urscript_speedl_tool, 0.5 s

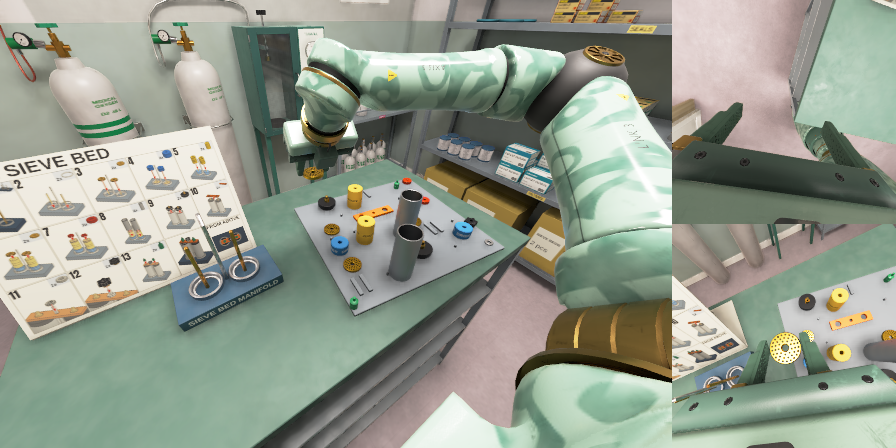R -46 228 447, -21 80 56, 93 0 35, 43. L -514 224 -53, 0 100 0, 83 0 56, 110. Base. Head -34 40. Camera 456, 0 65 76, 100 0 0

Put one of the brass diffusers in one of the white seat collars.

speedl(in_tool([-0.077, -0.197, -0.097, -0.23, 0.00, 0.32]), a=5) # right
rq_move(179) # right
speedl(in_tool([0.000, 0.000, 0.000, 0.00, 0.00, 0.00]), a=5) # left
rq_move(0) # left
set_base([0.000, 0.000, 0.000])
set_head([0.00, 0.00])
